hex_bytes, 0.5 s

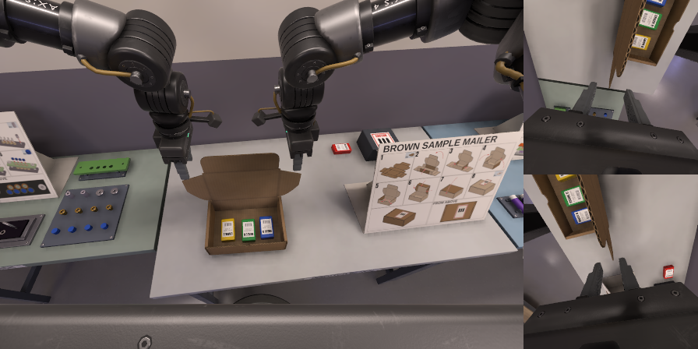R 88 437 357, 9 100 -2, -7 3 100, 30. L -192 437 339, -8 100 -3, 6 -2 -100, 50. Base. Head 0 54. Camera 688, 0 81 58, 100 0 0

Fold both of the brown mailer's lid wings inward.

7FF8069927E47FD802B9180680199C800800800BAE800800800800800
